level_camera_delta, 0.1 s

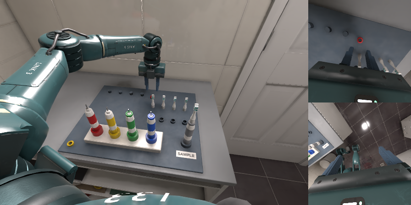R 413 144 107, 0 100 0, 88 0 -48, 110. L -9 400 548, 0 100 0, 99 0 -15, 37. Base. Head 29 42. Camera 485, 0 67 74, 100 0 0

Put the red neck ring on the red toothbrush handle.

R500500500 L501526516501500500500 B500500500 E499500
